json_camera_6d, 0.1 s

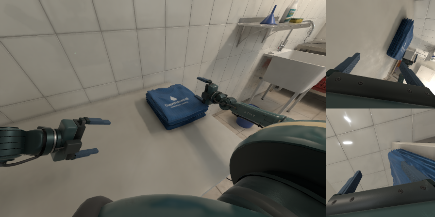R 214 -127 715, -47 -49 73, 3 82 57, 109. L -227 103 421, 52 13 85, 43 -89 -13, 110. Base. Head -28 40. Camera 1298, 0 -77 -64
{"right": {"position": [0.214, -0.127, 0.715], "rotation": [0.881, -0.294, 0.371, 0.031, 0.818, 0.574], "gripper": 0.109}, "left": {"position": [-0.227, 0.103, 0.421], "rotation": [-0.738, -0.435, 0.516, 0.434, -0.891, -0.130], "gripper": 0.110}, "base": [0.000, 0.000, 0.000], "head": [-0.489, 0.698]}

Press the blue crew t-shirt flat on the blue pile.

{"right": {"position": [0.214, -0.127, 0.716], "rotation": [0.881, -0.297, 0.369, 0.037, 0.820, 0.571], "gripper": 0.110}, "left": {"position": [-0.227, 0.103, 0.421], "rotation": [-0.738, -0.433, 0.517, 0.433, -0.892, -0.130], "gripper": 0.110}, "base": [0.000, 0.000, 0.000], "head": [-0.488, 0.698]}
